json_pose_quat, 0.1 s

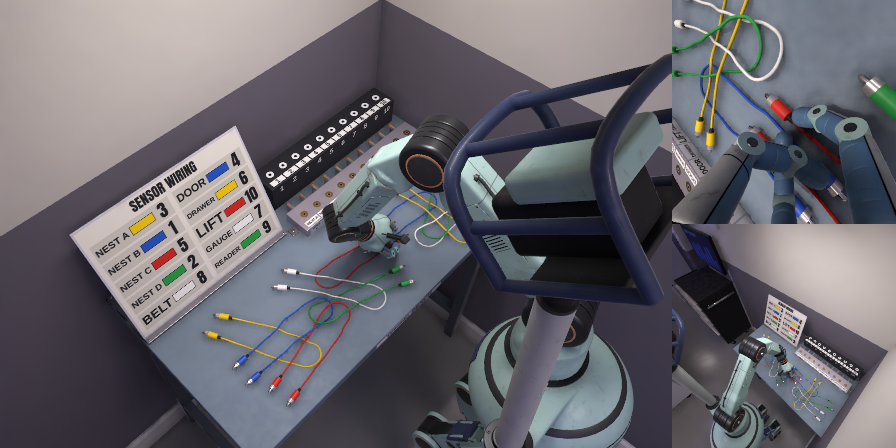R 400 -45 27, -13 -63 -76, 14 75 -65, 26, tips 0 28 102, 15 9 147, -15 9 147. Base. Camera -89 673 1240, 41 -43 -80, -72 -70 0
{"arm": {"position": [0.400, -0.045, 0.027], "rotation": [0.036, -0.086, -0.935, 0.343], "gripper": 0.026, "thumb": [0.000, 0.028, 0.102], "index": [0.015, 0.009, 0.147], "middle": [-0.015, 0.009, 0.147]}, "base": [0.000, 0.000, 0.000]}

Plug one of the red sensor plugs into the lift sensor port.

{"arm": {"position": [0.399, -0.050, 0.025]}}
